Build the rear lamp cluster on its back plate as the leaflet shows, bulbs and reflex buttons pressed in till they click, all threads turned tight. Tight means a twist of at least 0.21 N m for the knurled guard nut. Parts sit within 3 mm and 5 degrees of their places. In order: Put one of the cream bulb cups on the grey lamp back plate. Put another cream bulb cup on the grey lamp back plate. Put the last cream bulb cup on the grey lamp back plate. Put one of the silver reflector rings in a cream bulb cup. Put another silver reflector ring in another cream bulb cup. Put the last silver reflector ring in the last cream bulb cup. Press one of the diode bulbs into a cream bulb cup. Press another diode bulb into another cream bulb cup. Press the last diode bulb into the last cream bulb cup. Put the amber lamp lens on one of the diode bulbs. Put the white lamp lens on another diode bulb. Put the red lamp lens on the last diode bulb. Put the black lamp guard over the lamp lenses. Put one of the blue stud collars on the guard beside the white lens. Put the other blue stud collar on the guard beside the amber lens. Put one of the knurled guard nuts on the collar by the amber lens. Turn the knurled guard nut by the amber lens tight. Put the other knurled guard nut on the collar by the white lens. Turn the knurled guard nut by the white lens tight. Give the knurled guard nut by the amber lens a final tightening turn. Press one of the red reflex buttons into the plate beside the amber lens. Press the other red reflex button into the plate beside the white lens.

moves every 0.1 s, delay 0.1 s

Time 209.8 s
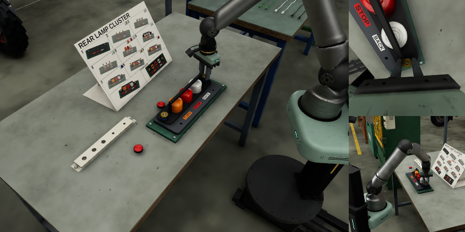C547 R535691489500600500456500590027e609580493

R500501500500553500500
R500501500500553500500
R500501500500553500500e495496486
R500501500500553500500
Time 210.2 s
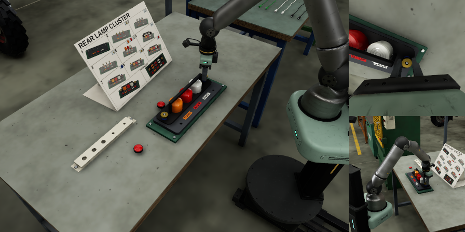C547 R535691489500600500535500594027e607577485

R500501500500553500500
R500501500500553500500
R500501500500553500500
R500501500500553500500e496498489
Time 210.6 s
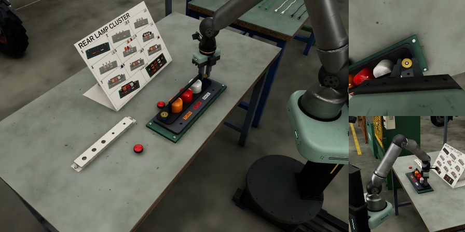C547 R535691489500600500592500539027e605576478

R500501500500553500500
R500501500500553500500
R500501500500553500500
R500501500500553500500
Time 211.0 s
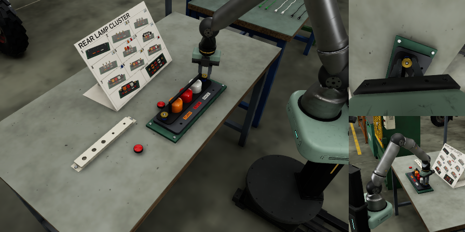C547 R535691489500600500592500460027e603575472

R500500500500552500500
R500500500500552500500e497500490
R500500500500552500500
R500500500500545500500
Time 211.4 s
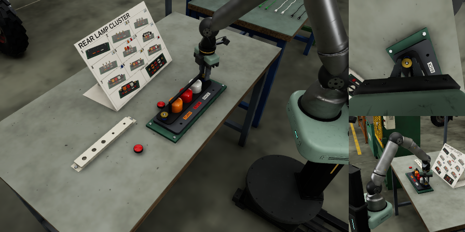C547 R535691489500600500535500406027e601575467

R500500500500536500500
R500500500500520500500
R500500500500507500500
hold
